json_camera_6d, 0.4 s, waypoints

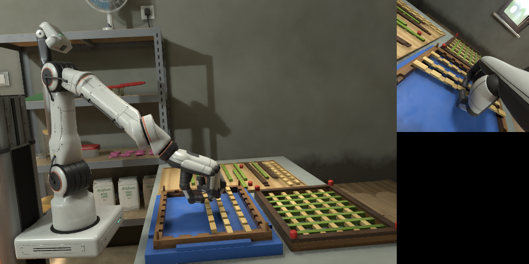R 28 218 966, 19 97 17, 98 -19 1, 0, tips 24 51 155, 26 80 157, 9 64 89, -14 61 80, -31 60 72. Base. Camera 1171, -6 -99 -14
{"arm": {"position": [0.028, 0.218, 0.966], "rotation": [-0.045, -0.163, 0.986, 0.981, -0.195, 0.012], "gripper": 0.000, "thumb": [0.024, 0.051, 0.155], "index": [0.026, 0.080, 0.157], "middle": [0.009, 0.064, 0.089], "ring": [-0.014, 0.061, 0.080], "little": [-0.031, 0.060, 0.072]}, "base": [0.000, 0.000, 0.000]}

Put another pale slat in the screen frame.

{"arm": {"position": [0.024, 0.221, 0.967], "rotation": [-0.045, -0.161, 0.986, 0.981, -0.196, 0.012], "gripper": 0.000, "thumb": [0.025, 0.059, 0.151], "index": [0.027, 0.074, 0.153], "middle": [0.009, 0.063, 0.089], "ring": [-0.015, 0.061, 0.080], "little": [-0.031, 0.060, 0.072]}, "base": [0.000, 0.000, 0.000]}
